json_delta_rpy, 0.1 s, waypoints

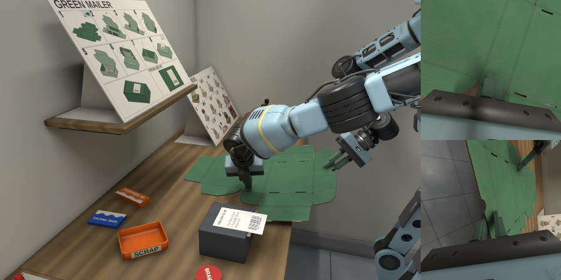R 296 -50 799, 70 21 -69, 70 0 71, 15. L 535 78 768, -6 -44 -90, -98 -14 13, 0. Base. Camera 364 966 1286, 29 -88 -38, -95 -31 -2

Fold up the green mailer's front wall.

{"right": {"position": {"x": 41.3, "y": 0.0, "z": 87.7}, "rotation": {"roll": 0.8, "pitch": 0.6, "yaw": -0.9}, "grip": 0.05}, "left": {"position": {"x": -2.4, "y": 1.0, "z": -12.7}, "rotation": {"roll": 0.6, "pitch": 0.3, "yaw": 0.6}}, "base": {"forward": 0.2, "left": -0.2, "turn_left": 0.0}}
